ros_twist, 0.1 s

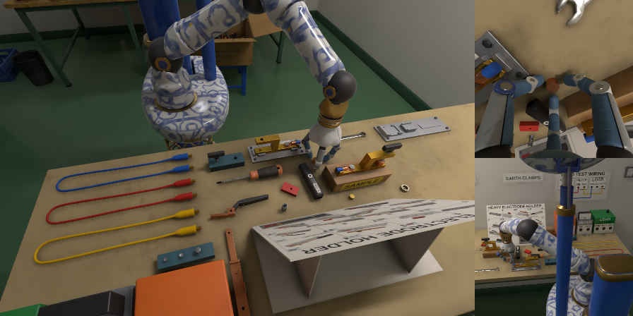R 433 419 17, 9 4 -99, 87 48 10, 38, tips 0 -27 147, 23 13 147, -23 14 147. Base. Camera 812 68 583, -61 14 -78, 22 98 1

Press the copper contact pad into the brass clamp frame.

twist: {linear: {x: 0.002, y: 0.003, z: -0.002}, angular: {x: 0.00, y: 0.00, z: 0.00}}
gripper: {position: 0.038}
thumb: {thumb_x: 0.000, thumb_y: 0.000, thumb_z: 0.000}
index: {index_x: 0.000, index_y: 0.000, index_z: 0.000}
middle: {middle_x: 0.000, middle_y: 0.000, middle_z: 0.000}
cmd_vel: {linear: {x: 0.000, y: 0.000}, angular: {z: 0.00}}
